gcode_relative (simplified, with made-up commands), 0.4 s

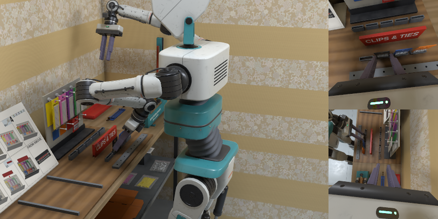R 598 -206 1166, -2 41 -91, 100 3 0, 26. L 368 66 847, 54 8 -84, 14 -99 0, 48. Base. Camera -508 1488 1623, 39 -85 -34, -91 -42 1

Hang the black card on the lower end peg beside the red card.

T2 G91 G1 X0.0 Y0.0 Z0.0 A0.0 B0.0 C0.0 S45.4
